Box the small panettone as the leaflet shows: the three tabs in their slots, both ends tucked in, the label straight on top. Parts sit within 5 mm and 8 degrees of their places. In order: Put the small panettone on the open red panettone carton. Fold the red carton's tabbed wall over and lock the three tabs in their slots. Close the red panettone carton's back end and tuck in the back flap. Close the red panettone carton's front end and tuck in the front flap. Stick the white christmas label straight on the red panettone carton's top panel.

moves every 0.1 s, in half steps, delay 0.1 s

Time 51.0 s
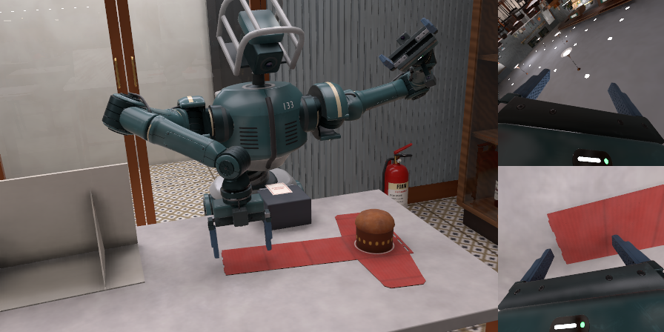C520 R487641500503600501599497514110e422563533 L589530544451469419573434481110e633579654

L436620520490532421500e513526468
L450628519495530422500e511524467
L467630519496528424500e510520468
L482628516498526425500
L499624513501526428500
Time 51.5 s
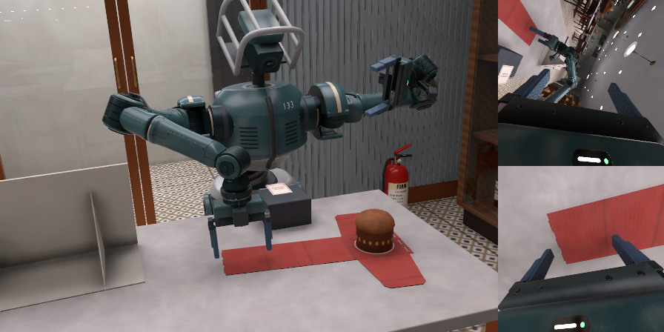C520 R487641500503600501599497514110e422563533 L571560548422512438505403476110e636585646

L512616511502524432500e505516464
Re503496500 L524606509502520435500e504508469
L533596508504518436500e504506469
Re501498501 L541582505504516439500e503506467
Re497506500 L544572502506514443500e503504470
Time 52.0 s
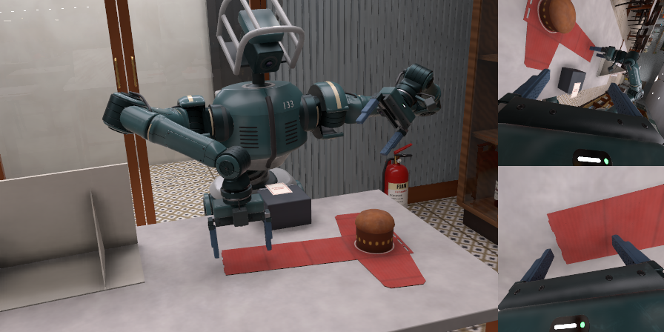C520 R487641500503600501599497514110e422562533 L574593551437564456437424481110e637589638

L547558502504510447500
L547548502505508453500
L545538501506508457500
L544530499505506462500
Re500500500 L541522499504504466500e501494484
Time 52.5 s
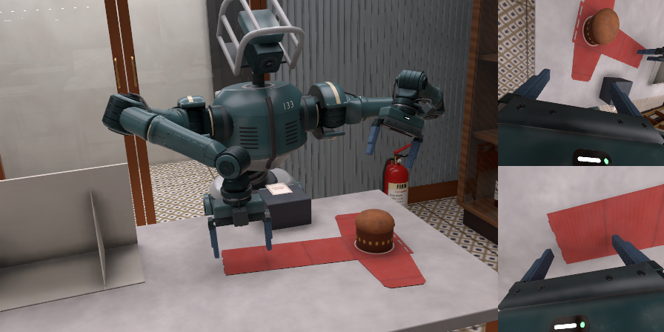C520 R487640500503600501599497514110e422563533 L586608552468588465409461485110e638590631

L535516500503502470500
L530512500503502476500
L524510500503502481500
L518506501502500486500
L511502499501500490500
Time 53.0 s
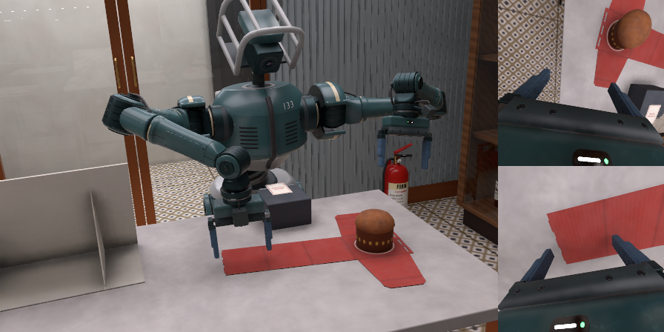C520 R487641500503600501599497514110e422563533 L595613552490595469402486487110e638589628

hold
hold
hold
L493510493500500500460
L482522484500500500460
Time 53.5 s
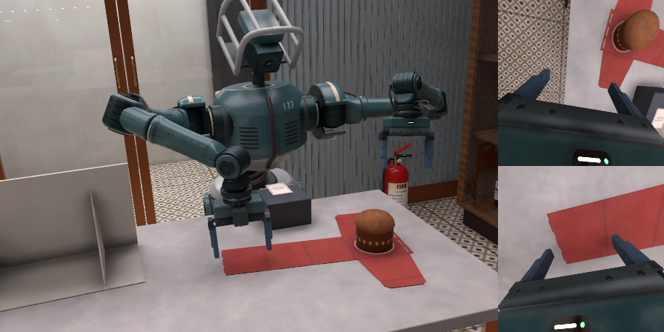C520 R487641500503600501599497514110e422563533 L596613552495595469401490487109e638589627

L468536473500500500460
L460544467500500500460
L456550463500500500460e492512447
L457550461500500500460
L457548461500500500460
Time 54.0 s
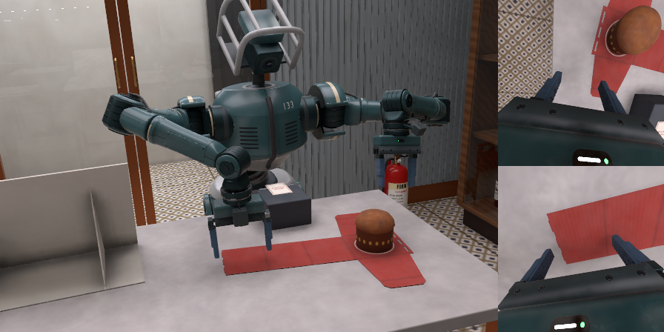C520 R487641500503600501599497514110e422563533 L587624544495595470401490487065e637592617

L459548462500500500460
L461548462500500500460
L467544462500500500460
L480538463499500501466
L490530467
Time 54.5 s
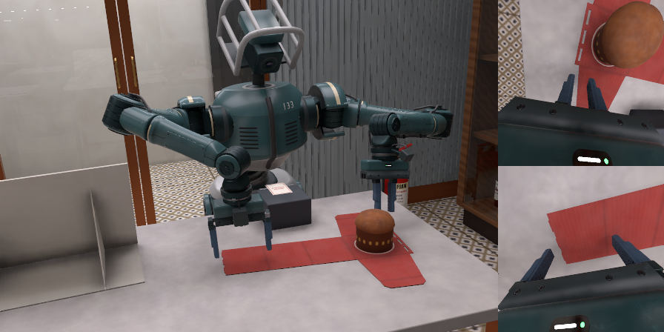C520 R487641500503600501599497514110e422563533 L577636533495595471401491487020e633598603

L496520475
L501512484
L502504491
hold
hold
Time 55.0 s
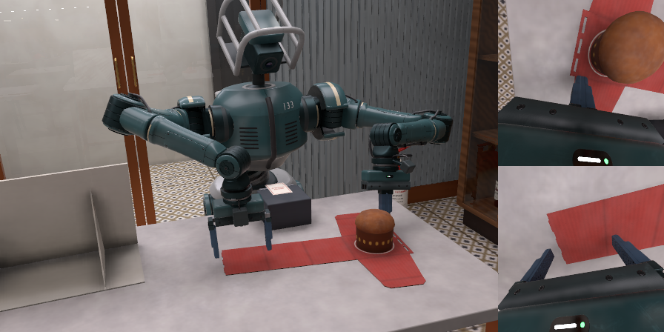C520 R487640500503600501599497514110e422563533 L577640528495595470401490487000e631600599

hold
L500500500
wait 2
R500508503499498501500 L501506496
R500516506 L502514491
R499526507499496501500 L505520486500502500500
R498530509497494500500 L508522483
R499524507 L505520486
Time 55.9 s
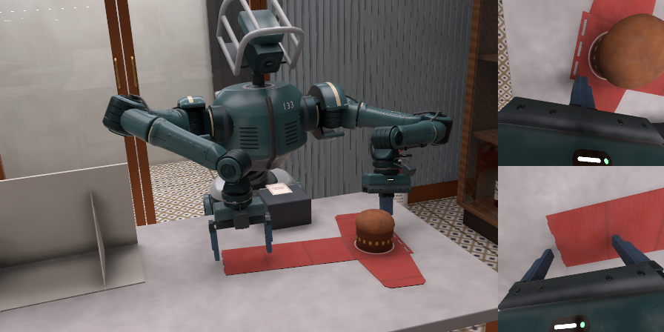C520 R487643501502600500599498515110e422564533 L578642526494595470401490487000e631601598

R499516504499498501500 L502512491
L501504496
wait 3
L501502499
hold
hold
R506504503 L501508499
R510502504 L501510499
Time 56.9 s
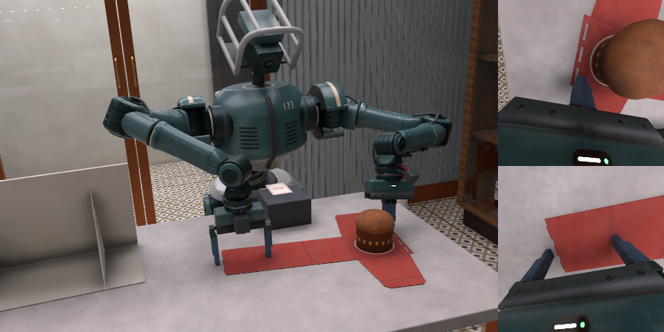C520 R487646502501600499598499518110e423565532 L579645524494595470401490488000e630602598

R511502502 L501512499
R511502502 L501512499501502501500
R510502501
R510502501
R510500501499500499500
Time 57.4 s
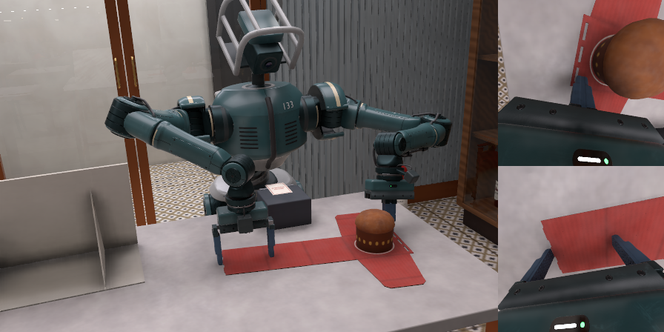C520 R488646503501600499598499518110e424565532 L579645524494595470401490488000e630602598

R508496500494500500500
R508494500487500499500
R507494501480500495500
R507494501476500494500
R508490500476500494500e479500508
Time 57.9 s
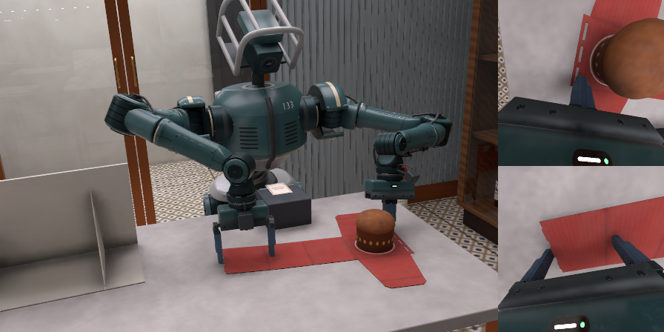C520 R489646503501600491598500517110e423563533 L579645524494595470401490488000e630602598

R508488497484508494500e483506504
R507486493495518493500
R504482493510514495500
R507476495521504498500
R508468500527496494500
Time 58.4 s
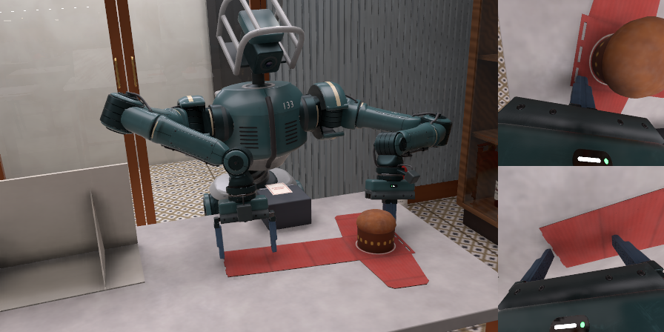C520 R490643502504598480599498510110e421562534 L579645524494595470401490488000e630602598

R511462502526492489500
R513458504519492482500
R516460503512494478500
R514464502506496473500 L500510500
R514468502504498469460 L499508499
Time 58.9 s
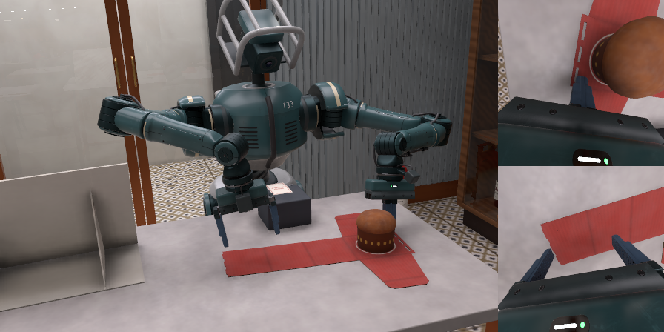C520 R493632503516599500598484513110e418564534 L579645524494595470401490488000e630602598

R506470503504500469460
R500472503504500471460
R499478501504500474460
R503484500503500476460
R506488500502500480460
